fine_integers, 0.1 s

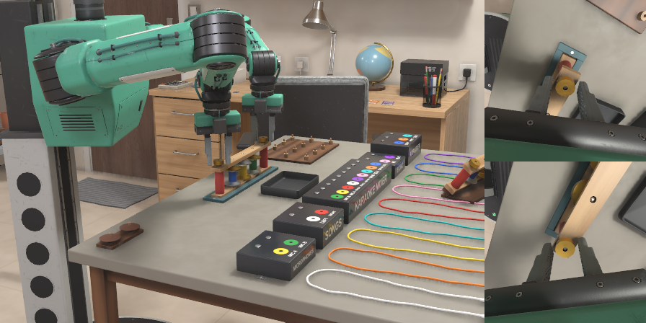R 351 -32 103, 0 0 -100, 94 33 0, 36. L 436 214 104, 0 0 -100, 100 -6 0, 36. Base. Camera 653 -1669 569, -14 95 -27, 99 14 -2
35063,-3215,10304,18173,25606,74,3614,43637,21387,10384,22846,21531,-2,3614,0,0,0

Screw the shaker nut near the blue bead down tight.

35067,-3145,10331,11947,29034,75,3614,43678,21370,10410,18244,25629,-33,3614,5,-4,-4
